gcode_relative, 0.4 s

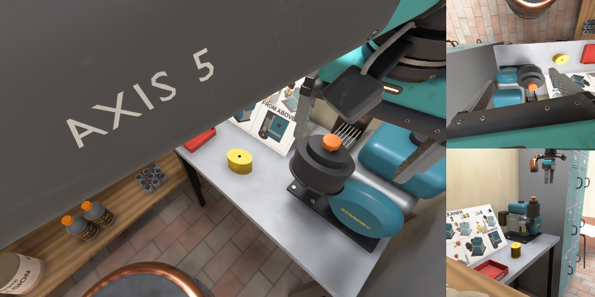R 544 -238 1135, 0 0 -100, 0 100 0, 110. Camera 336 -225 1363, 44 40 -80, 59 -81 -8

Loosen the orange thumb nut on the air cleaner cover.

G91 G1 X18.9 Y4.1 Z-6.8 A0.1 B0.1 C-6.1 S110.0
